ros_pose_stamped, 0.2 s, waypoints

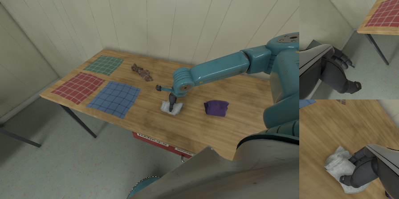R 399 -299 841, -25 24 -94, 67 -66 -35, 19, tips 15 29 125, 21 63 125, 4 63 125. L 516 380 952, 0 0 -100, -95 -30 1, 50, tips 15 -14 124, 21 -79 125, 4 -79 125. Base. Head -28 50. Camera 153 -36 1315, 57 -30 -77, -47 -88 0
right_pose: {position: {x: 0.3992, y: -0.2990, z: 0.8410}, orientation: {x: -0.908, y: -0.380, z: 0.068, w: 0.162}}
right_gripper: {position: 0.0187}
right_thumb: {thumb_x: 0.0152, thumb_y: 0.0291, thumb_z: 0.1249}
right_index: {index_x: 0.0211, index_y: 0.0630, index_z: 0.1254}
right_middle: {middle_x: 0.0037, middle_y: 0.0627, middle_z: 0.1253}
left_pose: {position: {x: 0.5155, y: 0.3798, z: 0.9523}, orientation: {x: 0.806, y: -0.592, z: -0.001, w: 0.003}}
left_gripper: {position: 0.0500}
left_thumb: {thumb_x: 0.0148, thumb_y: -0.0143, thumb_z: 0.1244}
left_index: {index_x: 0.0211, index_y: -0.0792, index_z: 0.1252}
left_middle: {middle_x: 0.0039, middle_y: -0.0793, middle_z: 0.1253}
base: {forward: 0.0000, left: 0.0000, turn_left: 0.000}
head: {pan: -0.489, tilt: 0.874}

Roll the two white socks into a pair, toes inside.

right_pose: {position: {x: 0.3904, y: -0.2901, z: 0.8461}, orientation: {x: -0.879, y: -0.372, z: 0.116, w: 0.275}}
right_gripper: {position: 0.0146}
right_thumb: {thumb_x: 0.0154, thumb_y: 0.0333, thumb_z: 0.1236}
right_index: {index_x: 0.0211, index_y: 0.0617, index_z: 0.1250}
right_middle: {middle_x: 0.0038, middle_y: 0.0611, middle_z: 0.1242}
left_pose: {position: {x: 0.5153, y: 0.3796, z: 0.9525}, orientation: {x: 0.808, y: -0.589, z: -0.001, w: 0.001}}
left_gripper: {position: 0.0494}
left_thumb: {thumb_x: 0.0149, thumb_y: -0.0140, thumb_z: 0.1244}
left_index: {index_x: 0.0210, index_y: -0.0790, index_z: 0.1252}
left_middle: {middle_x: 0.0040, middle_y: -0.0789, middle_z: 0.1253}
base: {forward: -0.0004, left: -0.0004, turn_left: 0.000}
head: {pan: -0.491, tilt: 0.873}
